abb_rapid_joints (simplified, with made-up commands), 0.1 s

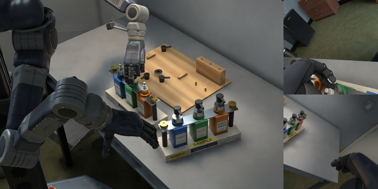R joints 106 57 -40 99 81 -108 -35, 270 -521 384, 0 0 -100, 98 20 0, 96, tips 15 -12 123, 21 106 124, 4 106 125, -13 107 122, -28 104 102. L joints 42 65 -105 93 99 -60 -67, 365 52 161, 0 1 -100, 36 93 0, 40, tips 15 -20 124, 24 -75 125, 6 -74 125, -10 -40 65, -21 -38 58. Torso joints 703. Base. Camera 212 -1287 1160, 10 77 -63, 98 -19 -7
T_ROB_R: MoveAbsJ [106.5,57.2,-40.0,98.7,81.0,-108.5,-35.1], v10, fine, tool0;
T_ROB_R: g_MoveTo 96.0;
T_ROB_R: Set_thumb [14.9,-12.1,123.1];
T_ROB_R: Set_index [21.1,105.7,124.2];
T_ROB_R: Set_middle [4.0,106.3,125.3];
T_ROB_R: Set_ring [-12.5,106.7,121.6];
T_ROB_R: Set_little [-28.1,104.4,102.2];
T_ROB_L: MoveAbsJ [42.2,65.4,-104.6,92.8,98.5,-59.7,-67.4], v10, fine, tool0;
T_ROB_L: g_MoveTo 39.8;
T_ROB_L: Set_thumb [14.8,-19.6,124.5];
T_ROB_L: Set_index [24.3,-74.6,125.3];
T_ROB_L: Set_middle [6.4,-74.1,125.0];
T_ROB_L: Set_ring [-10.1,-40.3,64.9];
T_ROB_L: Set_little [-21.1,-37.9,57.6];
Set_torso [703.3];
Set_base [0.0,0.0,0.0];

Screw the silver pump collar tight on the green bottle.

T_ROB_R: MoveAbsJ [106.5,57.1,-40.1,98.7,80.9,-108.4,-35.2], v10, fine, tool0;
T_ROB_L: MoveAbsJ [50.3,63.7,-109.3,102.5,82.1,-47.8,-38.4], v400, fine, tool0;
T_ROB_L: g_MoveTo 38.8;
T_ROB_L: Set_thumb [14.6,-19.7,124.5];
T_ROB_L: Set_index [23.3,-73.6,125.3];
T_ROB_L: Set_middle [6.3,-74.2,124.9];
T_ROB_L: Set_ring [-10.1,-40.4,66.4];
T_ROB_L: Set_little [-21.1,-38.9,59.6];
Set_base [-0.1,0.0,0.0];
